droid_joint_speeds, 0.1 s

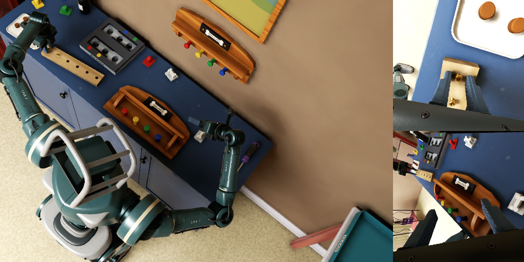R joints 60 39 -35 93 -79 84 11, 511 -121 218, 9 78 -62, 59 -54 -59, 75. L joints 101 74 -119 52 -76 77 74, 412 662 40, 0 0 -100, 99 15 0, 25. Torso joints 334. Base. Camera -149 -333 1671, 39 12 -91, 61 -78 16

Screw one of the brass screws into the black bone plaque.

[0.00, 0.00, 0.00, 0.00, 0.00, 0.00, 0.00, 0.31, 0.00, 0.01, 0.00, 0.01, 0.00, -0.01, 0.00, 1.00, 0.000, 0.000, 0.000, 0.00]
